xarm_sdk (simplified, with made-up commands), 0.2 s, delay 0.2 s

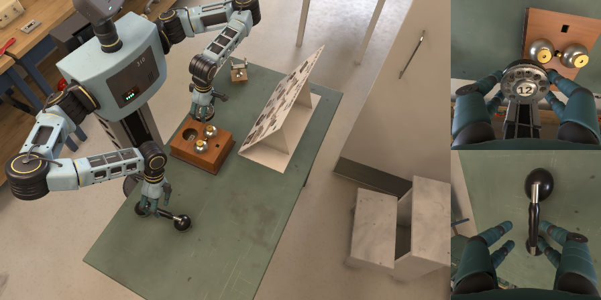R 406 -255 958, 10 -33 -94, -27 90 -34, 40, tips 19 -28 131, 19 28 131, -19 28 131, -19 -27 131. L 306 109 1020, -11 -3 -99, 31 -95 -1, 66, tips 19 40 131, 19 -42 131, -19 -42 131, -19 39 131. Base. Camera 877 -399 1953, -36 39 -85, 78 62 -5
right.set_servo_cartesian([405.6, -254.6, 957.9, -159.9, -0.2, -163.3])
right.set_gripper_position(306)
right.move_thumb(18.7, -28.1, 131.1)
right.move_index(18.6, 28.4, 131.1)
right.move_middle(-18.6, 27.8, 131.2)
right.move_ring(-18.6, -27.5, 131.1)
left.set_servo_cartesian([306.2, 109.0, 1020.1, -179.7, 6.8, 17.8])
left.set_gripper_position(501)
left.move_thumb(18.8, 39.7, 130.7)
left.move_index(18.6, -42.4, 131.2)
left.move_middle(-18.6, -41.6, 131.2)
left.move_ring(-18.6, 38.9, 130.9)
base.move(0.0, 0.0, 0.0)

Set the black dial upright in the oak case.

right.set_servo_cartesian([405.8, -255.4, 957.5, -160.0, -0.1, -163.3])
right.set_gripper_position(311)
right.move_thumb(18.8, -28.1, 131.1)
right.move_index(18.6, 28.9, 131.0)
right.move_middle(-18.6, 27.3, 130.7)
right.move_ring(-18.6, -27.4, 130.9)
left.set_servo_cartesian([287.0, 36.1, 985.0, -180.1, 6.9, 10.6])
left.set_gripper_position(390)
left.move_thumb(18.3, 23.7, 128.5)
left.move_index(18.6, -15.4, 127.2)
left.move_middle(-18.6, -15.8, 127.1)
left.move_ring(-18.6, 16.5, 127.1)
base.move(0.0, 0.1, 0.0)
